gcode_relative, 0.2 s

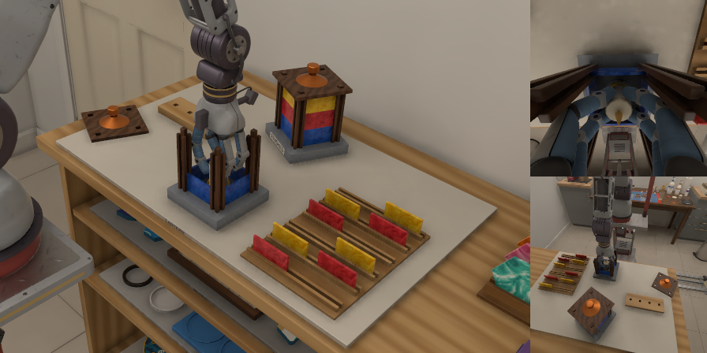R 656 -14 948, 0 0 -100, 0 -100 0, 8, tips 19 -11 145, 18 13 145, -18 16 146, -18 -15 146. Camera -44 -733 1624, 62 54 -57, 68 -73 5

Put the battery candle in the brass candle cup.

G91 G1 X0.0 Y0.0 Z0.0 A0.0 B0.0 C0.0 S12.6
M100 (thumb) -0.5 -14.6 4.4
M100 (index) 0.0 17.4 5.7
M100 (middle) 0.0 14.8 5.3
M100 (ring) 0.0 -17.2 5.5
